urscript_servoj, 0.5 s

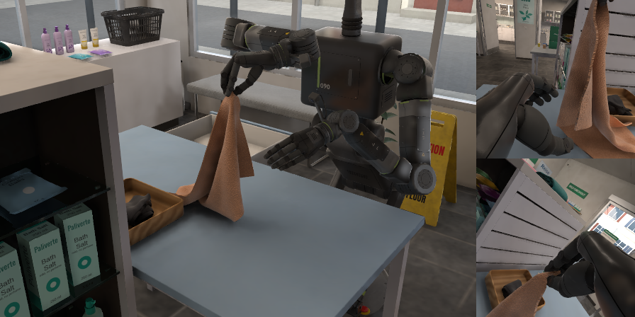R joints 111 0 -92 76 38 -115 96, 590 -33 1177, 42 -36 -83, 63 -54 56, 0, tips 13 37 125, 23 50 126, 4 52 126, -12 47 121, -28 49 109. L joints 22 18 -30 129 4 -64 71, 488 38 982, 45 -65 -61, -89 -29 -35, 70, tips 14 -4 124, 21 -89 125, 4 -89 125, -13 -89 122, -28 -92 108. Torso joints 279. Base. Camera 1556 760 1557, -71 -57 -41, -62 78 0
servoj([1.9440, 0.0077, -1.6030, 1.3213, 0.6642, -2.0152, 1.6741]) # right
rq_move(255) # right
set_thumb([0.013, 0.037, 0.125]) # right
set_index([0.023, 0.050, 0.126]) # right
set_middle([0.004, 0.052, 0.126]) # right
set_ring([-0.012, 0.047, 0.121]) # right
set_little([-0.028, 0.049, 0.109]) # right
servoj([0.3858, 0.3200, -0.5211, 2.2455, 0.0706, -1.1121, 1.2348]) # left
rq_move(68) # left
set_thumb([0.014, -0.004, 0.124]) # left
set_index([0.021, -0.089, 0.125]) # left
set_middle([0.004, -0.089, 0.125]) # left
set_ring([-0.013, -0.089, 0.122]) # left
set_little([-0.028, -0.092, 0.108]) # left
set_torso([0.279])
set_base([0.000, 0.000, 0.0000])

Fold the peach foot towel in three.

servoj([1.9438, 0.0076, -1.6030, 1.3203, 0.6640, -2.0144, 1.6738]) # right
set_thumb([0.017, 0.058, 0.117]) # right
set_index([0.020, 0.038, 0.121]) # right
set_middle([0.005, 0.047, 0.123]) # right
servoj([0.4024, 0.3174, -0.5224, 2.1035, 0.1655, -0.9517, 1.2153]) # left
rq_move(69) # left
set_middle([0.004, -0.090, 0.125]) # left
set_base([0.000, 0.000, 0.0001])
